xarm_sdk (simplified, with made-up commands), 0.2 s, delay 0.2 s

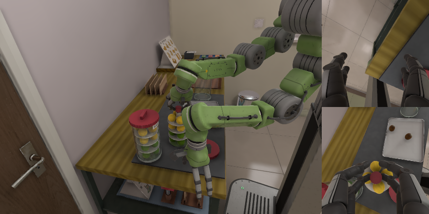R 492 191 216, 36 -43 -83, -85 -52 -10, 19, tips 18 -19 145, 18 16 145, -18 19 147, -18 -17 146. L 319 437 88, 0 0 -100, 64 -76 0, 126, tips 18 74 147, 18 -74 147, -18 -74 147, -18 74 147. Base. Camera 184 861 632, 45 -74 -50, -88 -47 -8
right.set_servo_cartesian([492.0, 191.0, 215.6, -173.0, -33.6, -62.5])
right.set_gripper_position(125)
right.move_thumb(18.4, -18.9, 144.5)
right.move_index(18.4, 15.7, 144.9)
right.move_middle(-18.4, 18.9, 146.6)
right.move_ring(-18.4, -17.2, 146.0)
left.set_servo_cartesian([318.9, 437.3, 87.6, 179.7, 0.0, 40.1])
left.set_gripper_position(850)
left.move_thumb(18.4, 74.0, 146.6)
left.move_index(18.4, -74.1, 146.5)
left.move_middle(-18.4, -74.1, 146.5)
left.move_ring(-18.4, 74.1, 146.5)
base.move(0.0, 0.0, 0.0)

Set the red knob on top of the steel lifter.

right.set_servo_cartesian([491.8, 190.1, 215.5, -173.1, -33.4, -62.3])
right.set_gripper_position(0)
right.move_thumb(18.4, 1.3, 134.7)
right.move_index(18.4, -10.0, 131.2)
right.move_middle(-18.4, -17.6, 125.5)
right.move_ring(-18.4, 18.0, 125.9)
left.set_servo_cartesian([318.6, 436.7, 88.0, 179.7, 0.0, 40.1])
